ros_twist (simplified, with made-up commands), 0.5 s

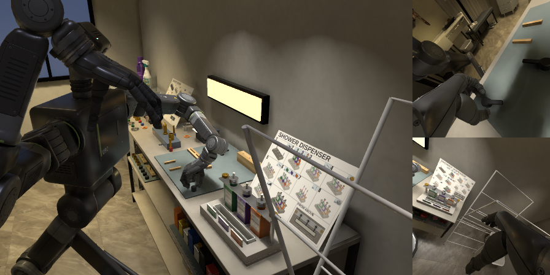R 321 -343 548, 0 0 -100, 89 45 0, 96, tips 15 -12 123, 21 106 124, 4 106 125, -13 107 122, -28 104 102. L 271 289 41, 0 0 -100, 99 16 0, 34, tips 15 -22 125, 24 -71 126, 6 -71 125, -10 -40 66, -21 -39 59. Base. Camera 596 -845 736, -21 90 -37, 98 22 -2

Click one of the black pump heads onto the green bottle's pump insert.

right_twist: {linear: {x: 0.000, y: 0.000, z: 0.000}, angular: {x: 0.00, y: 0.00, z: 0.00}}
right_gripper: {position: 0.096}
right_thumb: {thumb_x: 0.000, thumb_y: 0.000, thumb_z: 0.000}
right_index: {index_x: 0.000, index_y: 0.000, index_z: 0.000}
right_middle: {middle_x: 0.000, middle_y: 0.000, middle_z: 0.000}
right_ring: {ring_x: 0.000, ring_y: 0.000, ring_z: 0.000}
right_little: {little_x: 0.000, little_y: 0.000, little_z: 0.000}
left_twist: {linear: {x: 0.000, y: 0.001, z: -0.024}, angular: {x: 0.00, y: 0.00, z: 0.00}}
left_gripper: {position: 0.029}
left_thumb: {thumb_x: 0.001, thumb_y: -0.007, thumb_z: 0.000}
left_index: {index_x: 0.000, index_y: 0.008, index_z: 0.000}
left_middle: {middle_x: 0.000, middle_y: 0.006, middle_z: 0.000}
left_ring: {ring_x: 0.000, ring_y: 0.000, ring_z: 0.000}
left_little: {little_x: 0.000, little_y: 0.000, little_z: 0.000}
cmd_vel: {linear: {x: 0.000, y: 0.000}, angular: {z: 0.000}}
